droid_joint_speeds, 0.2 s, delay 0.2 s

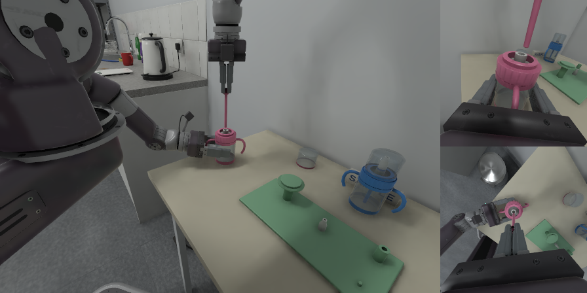R joints 12 23 21 90 0 45 152, 469 -281 252, 1 0 -100, 27 -96 1, 6. L joints -38 79 53 15 -43 -53 -158, 471 -281 54, 32 -93 -18, -95 -32 0, 66. Torso joints 760. Base. Camera -95 -421 399, 83 23 -51, 27 -96 0

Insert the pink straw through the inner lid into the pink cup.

[-0.01, 0.06, 0.01, -0.03, 0.00, -0.03, 0.01, 0.96, 0.00, 0.00, 0.00, 0.00, 0.00, 0.00, 0.00, 0.36, 0.000, 0.000, 0.000, 0.00]
